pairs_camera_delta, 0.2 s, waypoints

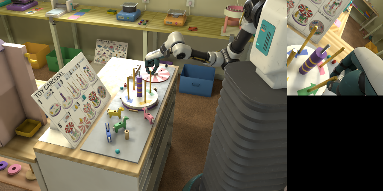R 38 -126 1351, -8 79 60, -95 -24 19, 0, tips 16 37 125, 17 56 126, 7 45 63, -10 43 56, -22 42 51. Base. Camera 1652, 0 -81 -58

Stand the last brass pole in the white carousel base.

position x=+0 y=+0 z=+0 rotation rx=+0.2 ry=-0.1 rz=+0.3 thumb thumb_x=+0 thumb_y=+4 thumb_z=-1 index index_x=+0 index_y=-5 index_z=-2 middle middle_x=+0 middle_y=+0 middle_z=+0 ring ring_x=+0 ring_y=-1 ring_z=+0 little little_x=+1 little_y=-1 little_z=+0 | base forward=+0 left=+0 turn_left=+0.0
